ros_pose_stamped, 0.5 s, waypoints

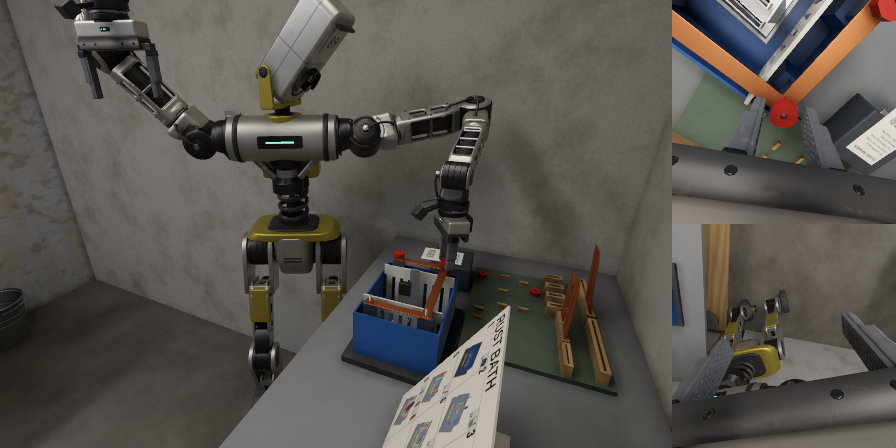R 314 -255 564, 0 0 -100, 0 -100 0, 110. L 281 412 171, 0 0 -100, -100 -6 0, 37. Base. Camera 1059 177 601, -92 -4 -39, -3 100 -2
right_pose: {position: {x: 0.3137, y: -0.2549, z: 0.5642}, orientation: {x: 1.000, y: -0.001, z: 0.000, w: 0.000}}
right_gripper: {position: 0.1100}
left_pose: {position: {x: 0.2810, y: 0.4116, z: 0.1707}, orientation: {x: -0.726, y: 0.687, z: 0.001, w: 0.001}}
left_gripper: {position: 0.0370}
base: {forward: 0.0000, left: 0.0000, turn_left: 0.000}

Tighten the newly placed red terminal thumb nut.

right_pose: {position: {x: 0.3135, y: -0.2549, z: 0.5642}, orientation: {x: 1.000, y: -0.001, z: 0.000, w: 0.000}}
left_pose: {position: {x: 0.2806, y: 0.4118, z: 0.1708}, orientation: {x: -0.924, y: 0.383, z: 0.001, w: 0.001}}
left_gripper: {position: 0.0030}
